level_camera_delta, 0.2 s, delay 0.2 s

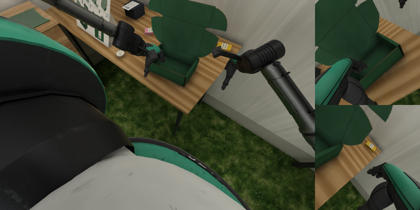R 274 417 342, 1 100 0, 39 0 92, 96, tips 16 -12 123, 21 102 125, 4 107 125, -13 106 122, -28 105 102. L -36 416 411, -1 100 0, -66 -1 -75, 96, tips 15 12 123, 22 -106 124, 4 -106 126, -12 -106 121, -28 -105 102. Base. Head 35 59. Camera 1309, -5 89 45, 100 5 0

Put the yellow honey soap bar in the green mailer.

R556508580500508499500t500500500i500503499m500500500r500500500l500500500 L500501501500500500500t500500500i500500500m500501500r500500500l500501500 B500500500 E500500
